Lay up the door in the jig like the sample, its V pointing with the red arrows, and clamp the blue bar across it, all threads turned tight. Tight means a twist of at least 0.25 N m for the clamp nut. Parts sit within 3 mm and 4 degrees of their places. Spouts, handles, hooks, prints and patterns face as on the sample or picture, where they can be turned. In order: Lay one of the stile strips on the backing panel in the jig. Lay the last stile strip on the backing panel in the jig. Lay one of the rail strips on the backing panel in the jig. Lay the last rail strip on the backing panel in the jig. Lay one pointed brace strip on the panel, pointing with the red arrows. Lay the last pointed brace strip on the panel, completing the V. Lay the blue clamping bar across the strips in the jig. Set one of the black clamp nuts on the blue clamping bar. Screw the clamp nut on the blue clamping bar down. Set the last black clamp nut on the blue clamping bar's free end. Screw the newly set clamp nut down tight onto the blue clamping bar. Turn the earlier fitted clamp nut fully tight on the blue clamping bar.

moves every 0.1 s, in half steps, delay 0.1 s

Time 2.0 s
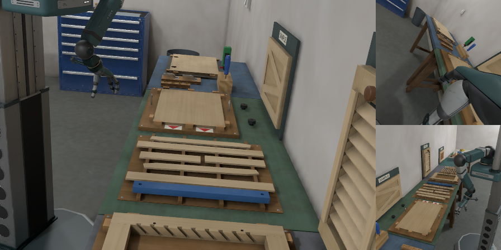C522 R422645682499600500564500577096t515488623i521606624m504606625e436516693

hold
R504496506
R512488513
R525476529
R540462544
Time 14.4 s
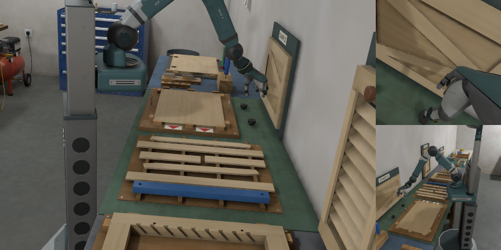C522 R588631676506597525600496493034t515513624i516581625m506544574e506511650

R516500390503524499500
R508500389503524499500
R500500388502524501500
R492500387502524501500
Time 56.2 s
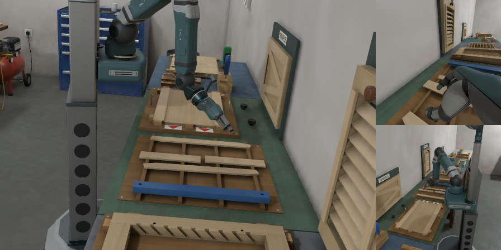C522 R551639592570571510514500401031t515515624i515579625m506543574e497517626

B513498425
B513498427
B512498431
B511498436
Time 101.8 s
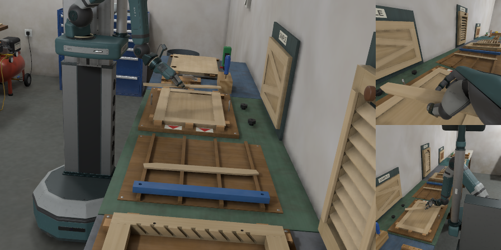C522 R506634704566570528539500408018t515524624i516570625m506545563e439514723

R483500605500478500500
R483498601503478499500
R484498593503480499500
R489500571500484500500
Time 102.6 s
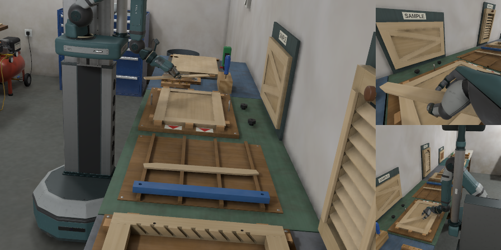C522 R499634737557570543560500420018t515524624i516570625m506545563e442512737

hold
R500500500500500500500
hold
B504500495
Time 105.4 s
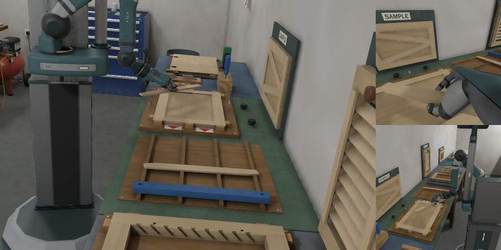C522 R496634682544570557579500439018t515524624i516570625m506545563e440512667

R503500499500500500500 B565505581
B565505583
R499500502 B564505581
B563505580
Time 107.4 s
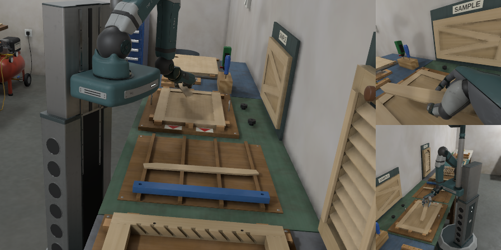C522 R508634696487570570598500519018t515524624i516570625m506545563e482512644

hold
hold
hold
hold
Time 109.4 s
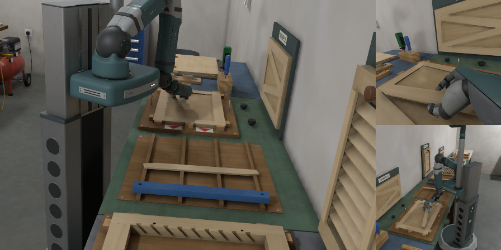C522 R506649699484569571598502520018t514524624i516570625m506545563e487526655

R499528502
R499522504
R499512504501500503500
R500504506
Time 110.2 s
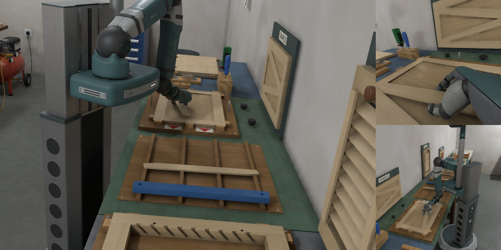C522 R506655701483568572598504519018t514524624i516570625m506545563e489533658

Rt503510498
Rt501505499i500495499
Rt499500500i500499500
Rt499498500i500502500
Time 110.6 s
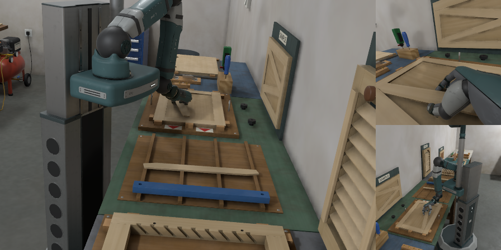C522 R506655701483568572598504519019t514523624i515570625m506545563e489533658

hold
R500492500
R500478500
R500456500t501499500i500501500m500499504
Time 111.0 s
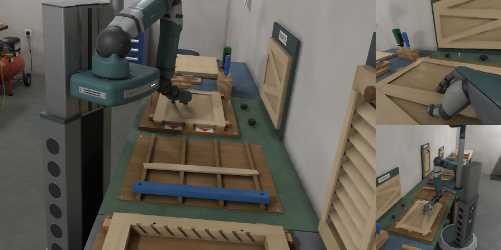C522 R506654701483568572598504519021t513522624i516572625m506545563e489532658

R501434498t501498501i500502501m500498507
R499432497m500498507
R498446499m500500506
R499468502m500501505
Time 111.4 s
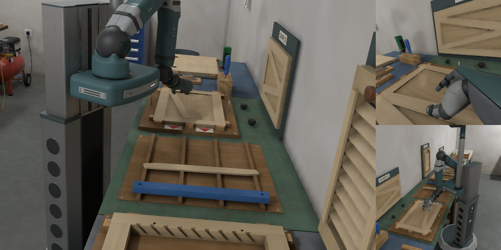C522 R506641701483568572598504519023t514520624i516574626m506543570e484520652

Rt501500500
hold
R500500500
hold
B499500498
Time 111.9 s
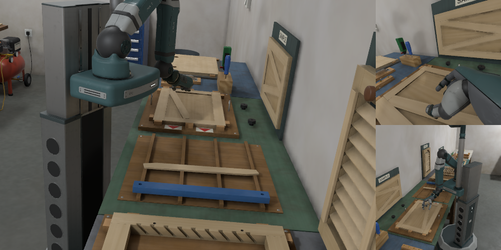C522 R506639701483568572598504519024t515520625i516574626m506544574e483516649

B496500493
B491500485
B485500477
B480500470
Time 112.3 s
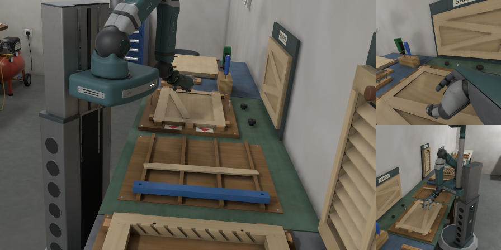C522 R507639700485568572598504517024t515520625i516574626m506544574e482516649

B476501463
R501500498 B472501456
B468501451
B465502445
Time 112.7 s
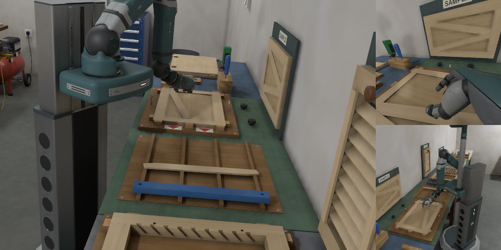C522 R509639696493568573600504505024t515520625i516574626m506544574e479516648

R500498500 B461502437
B458502432
R500500500500500500500 B456503427
B454503423
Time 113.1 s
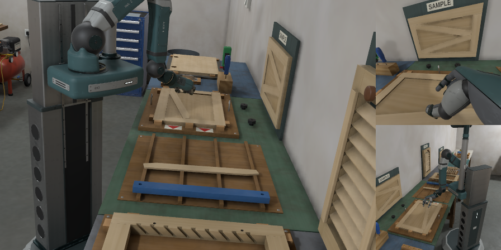C522 R511638689507568573599504487024t515520625i516574626m506544574e472516648

B452504422
B451504420
R500500500 B450504419
R501500498 B450504420
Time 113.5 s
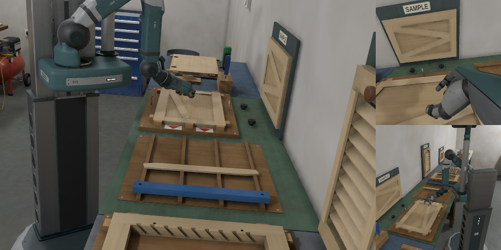C522 R512638680525568569593504463024t515520625i516574626m506544574e465516649

B450504419
B451504421
B452504423
B454504425
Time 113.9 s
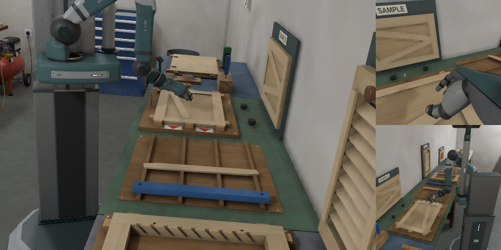C522 R511638671541568561581504441024t515520625i516574626m506544574e457516652

B457504430
B459503435
B462503440
B466503445
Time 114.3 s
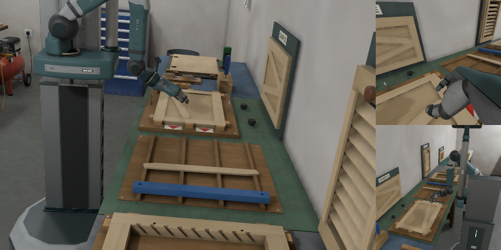C522 R508638663554568550566504425024t515520625i516574626m506544574e451516657

B470502452
R501500498 B473502460
B478502466
B482501474
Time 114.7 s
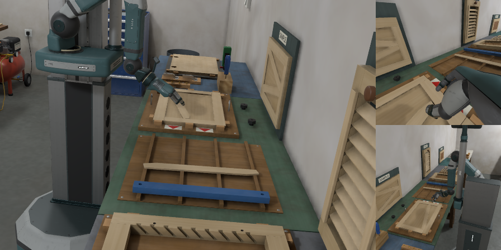C522 R504638657561568541553504415024t515520625i516574626m506544574e448516661

R500500500 B487501482
B492501488
hold
R500500500
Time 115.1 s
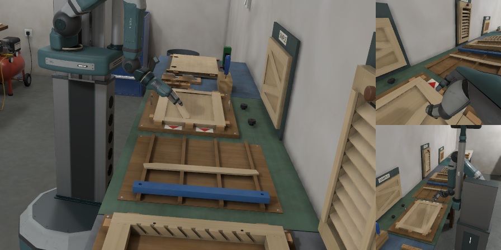C522 R503638656564568537547504412024t515520625i516574626m506544574e447516663

hold
hold
hold
hold
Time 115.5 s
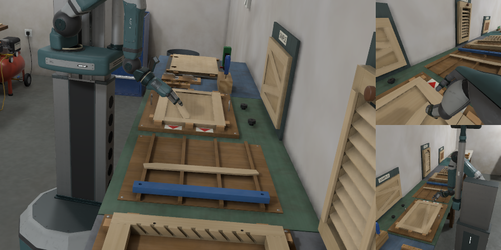C522 R503639656564568537547504412024t515520625i516574626m506544574e447516663

hold
hold
hold
R503500488500502500500t500498500i500503500 B500500500
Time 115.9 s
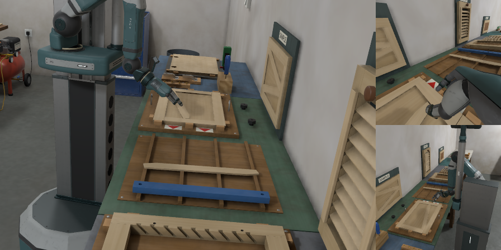C522 R503638656564568537547504412024t515520625i516574626m506544574e447516663

R505500472500506500500
R510500448500510500500t500498500
R512500427498514499500
R516498412498516499500
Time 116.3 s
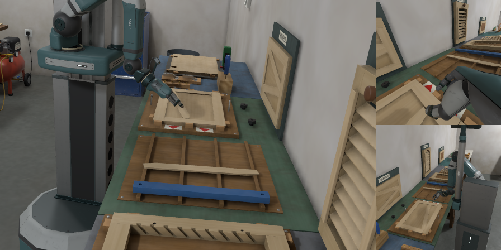C522 R505639650565568534543504410027t515518625i516576626m506544574e446517660

R517500403500518500500
R517500399500518500500
R517500399497516501500
R517498399497516501500
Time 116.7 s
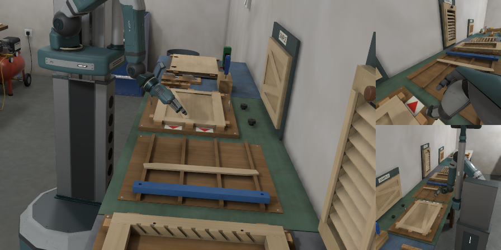C522 R509639630569568525531504405027t515518625i516577626m506544574e444518652

R518498397498516499500
R517500399498514499500
R515500398497514501500
R515498398497512501500
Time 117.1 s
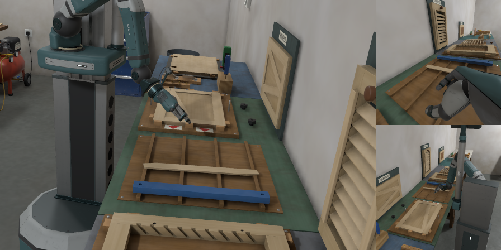C522 R514639608571568517521503402027t515518625i516577626m506544574e443522644

R517498399498512499500
R517500399498512499500
R515500398498512499500
R515500398497510501500
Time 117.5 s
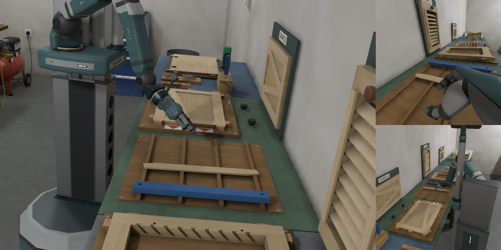C522 R518638586572568510512502401027t515518625i516577626m506544574e442527636

R517500399497510501500
R516504401498510499500
R514514406498508499500
R510538426500506500500
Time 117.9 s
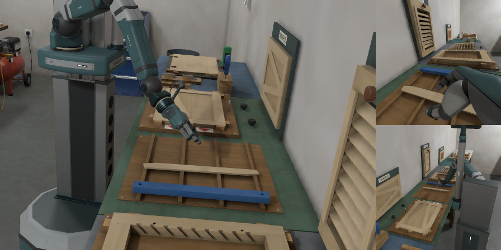C522 R523639565573569504505501400027t515518625i516577626m506544574e441536628

R507560451500504500500
R501554477
R499536493
R496516499
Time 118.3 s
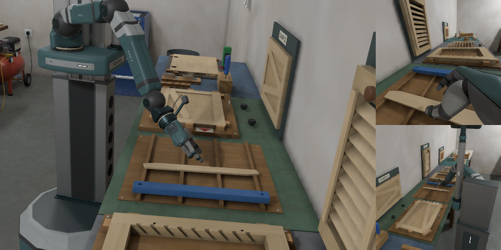C522 R525649553572569501501501400027t515518625i516577626m506544574e443549623

hold
R498502499500500500500
hold
R500502500
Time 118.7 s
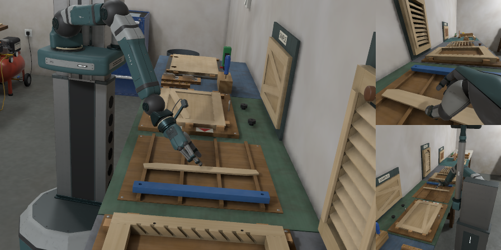C522 R525651553573569501501500400027t515518625i516577626m506544574e443551622

R500510500
R500520500
R500530500
R500534500
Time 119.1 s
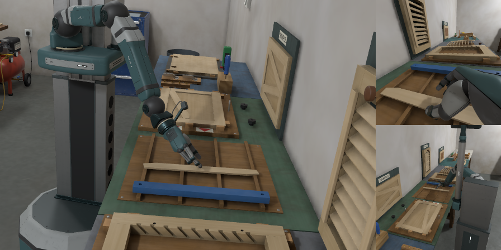C522 R525654553572569501501500400027t515518625i516577626m506544574e443553622

R500530500
R500520500
R500510500
hold
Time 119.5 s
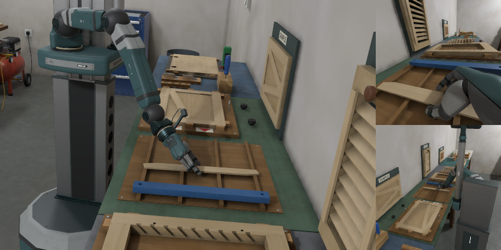C522 R525660553572569501501500400027t515518625i516577626m506544574e444558621

hold
Rt500506500i499494500
Ri499489500
Ri500492500
